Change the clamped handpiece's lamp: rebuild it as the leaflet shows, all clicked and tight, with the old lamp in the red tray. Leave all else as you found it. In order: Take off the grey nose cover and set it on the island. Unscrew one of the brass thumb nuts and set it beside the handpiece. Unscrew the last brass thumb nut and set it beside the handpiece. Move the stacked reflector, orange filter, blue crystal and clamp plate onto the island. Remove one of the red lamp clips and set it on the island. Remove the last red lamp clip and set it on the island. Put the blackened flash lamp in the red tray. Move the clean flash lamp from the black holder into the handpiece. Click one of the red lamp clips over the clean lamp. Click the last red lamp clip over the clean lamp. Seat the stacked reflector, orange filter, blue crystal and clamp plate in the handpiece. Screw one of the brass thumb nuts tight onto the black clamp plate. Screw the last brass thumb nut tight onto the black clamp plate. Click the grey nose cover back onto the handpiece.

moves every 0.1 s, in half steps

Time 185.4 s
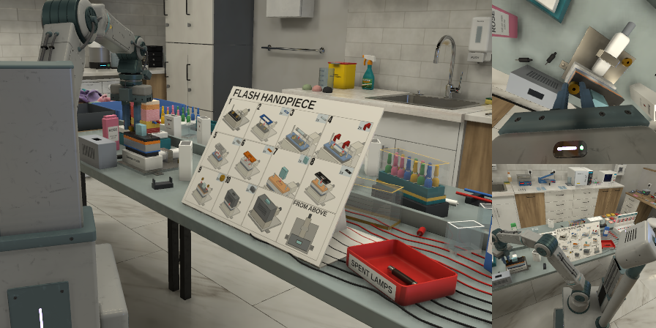C515 R419567611500600500594500465020e406493525

R500500502500628498500
R500502502498630500500
R500502502498630500500
R500502502498630500500
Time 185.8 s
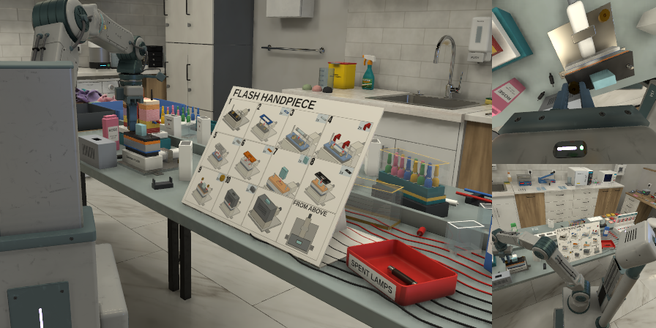C515 R418567611499600500531501405020e401493526

R500502502498628498500
R500502502498628498500
R500502502498626498500
R500502502498590500500
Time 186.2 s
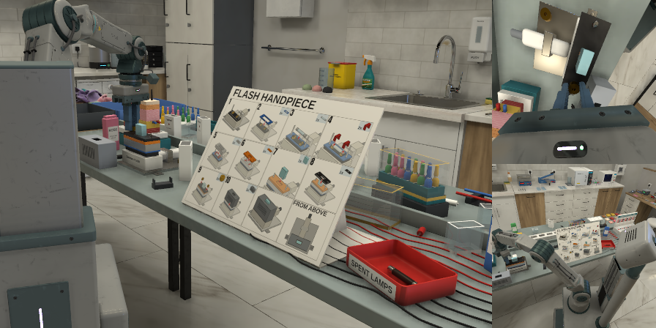C515 R418567611500600501445500416020e395495527

hold
R500502502500508500500
hold
hold
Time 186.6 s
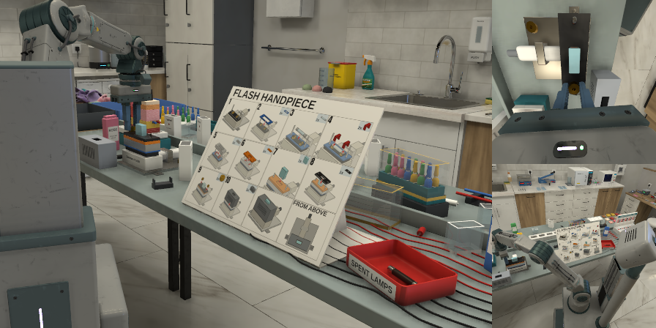C515 R419567611500600501431500428020e394495527

R500502502500500500512
hold
hold
hold
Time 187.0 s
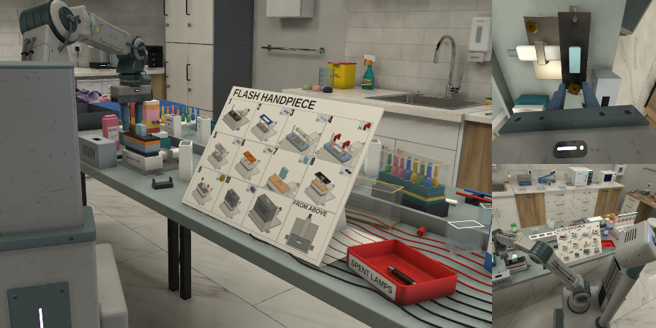C515 R418567611500600501431500428032e394495527

R500500498500480500500
R500500498500434500500
R500500500500394500500
R502500500500374500500
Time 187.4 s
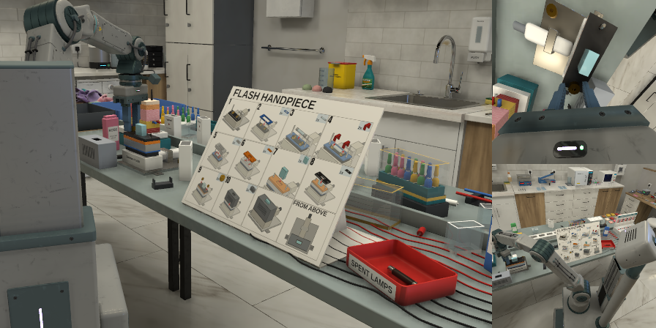C515 R418568611500600500464500407032e397495527

R500498500500372500500
R500498500500370500500
R500500500500370502500
R500500500500372502500
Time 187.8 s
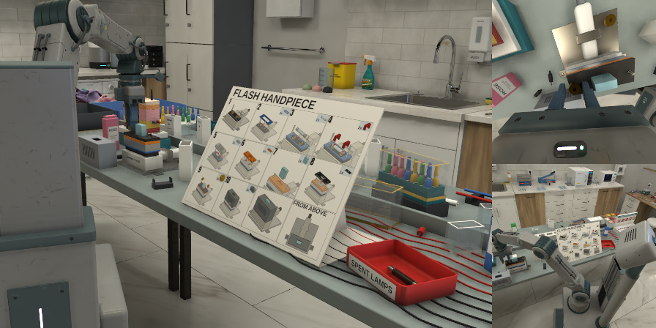C515 R418568611500600500551500414032e402493526

R500498500502372502500
R500498500502372500500
R500500500500370500500
R500500500500370500500
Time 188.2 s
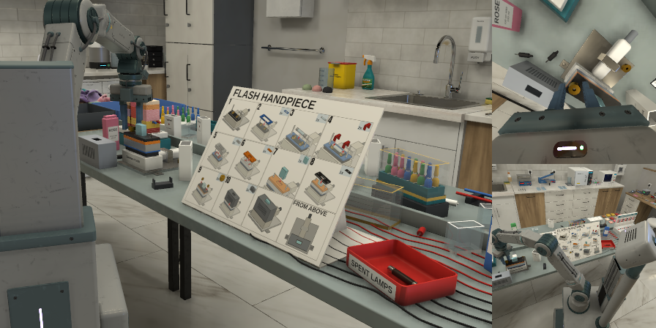C515 R418567611500600500600500497032e407493525

R500500500500372502500
R500500498500372502500
R500500500500372500500
R500500500502370500500
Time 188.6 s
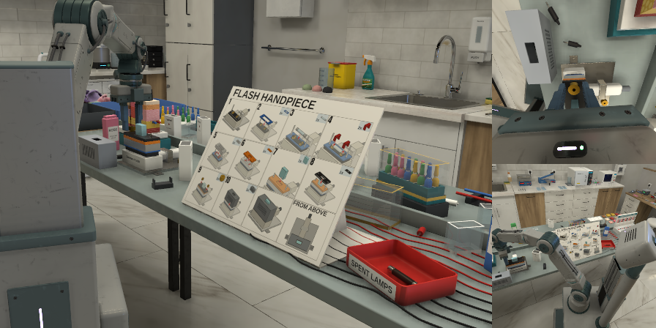C515 R418567611500600500565500576032e412493525

R500500500502370500500
R502500498500372500500
R500500500500372500500
R500500500500372500500
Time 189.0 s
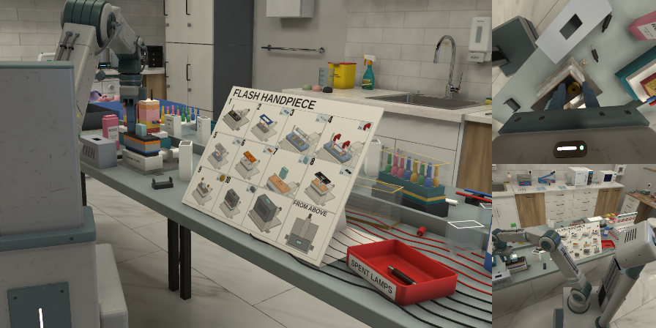C515 R418568611500600500481500598032e416493524

R500500500500370502500
R500500500500370502500
R502500502500390500480
R500498500500436500500
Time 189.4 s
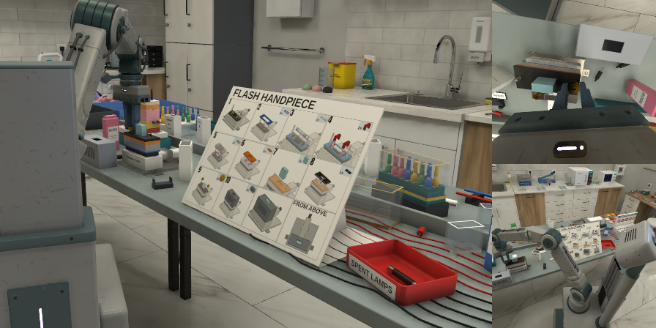C515 R419568611500600500416501554021e421494524

hold
hold
R500500500500520500500
R500500500500564500500
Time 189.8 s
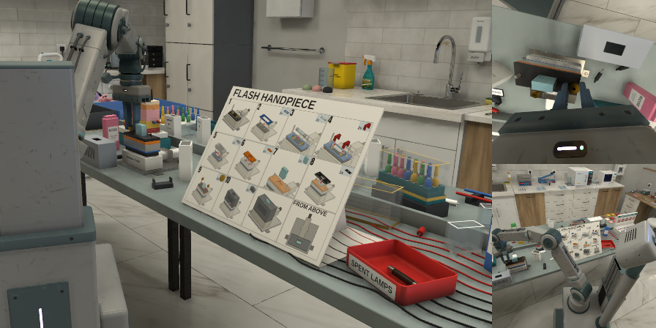C515 R419568611500600500419500558021e422494524

R498500500500606500500
R498500500500626498500
R498500500500628498500
R498500500500628498500
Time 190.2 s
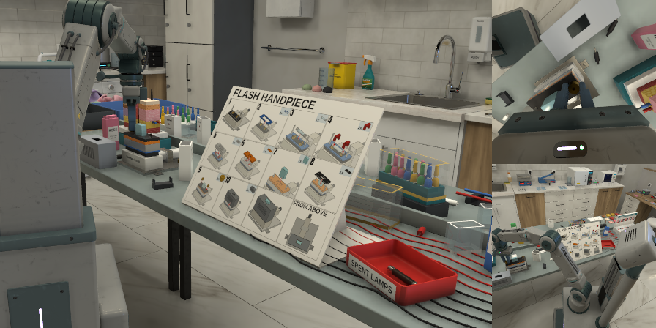C515 R419568611500600500491500600021e417493524

R498500500500630500500
R498500502498630500500
R498500502498630500500
R498500502500628500500
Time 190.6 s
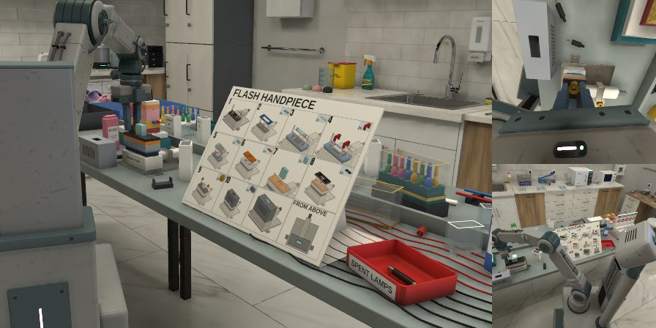C515 R419568611500600500564500577020e412493525

R498500502500628500500
R498500502500628500500
R498500504500630500500
R498502504498630500500
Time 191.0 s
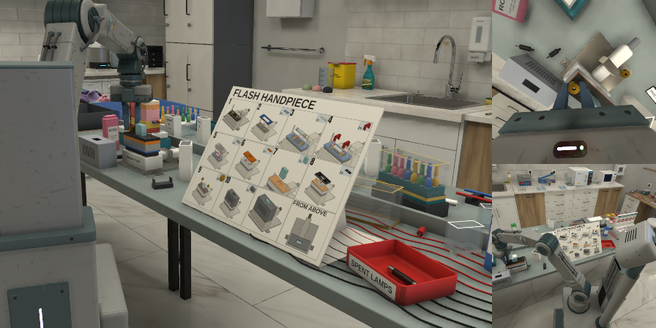C515 R419568611500600500599500486020e408492525

R500502504498630500500
R500502504500628498500
R500502504500628498500
R500502504500630498500
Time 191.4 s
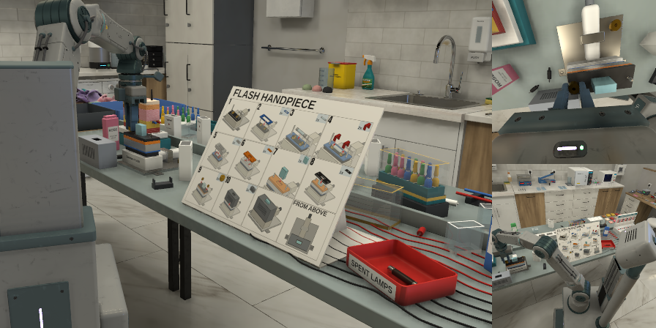C515 R418568611500600500561500420020e403493525

R500502502500630498500
R500502502500628498500
R500502502498628498500e466510509
R502502502498630498500
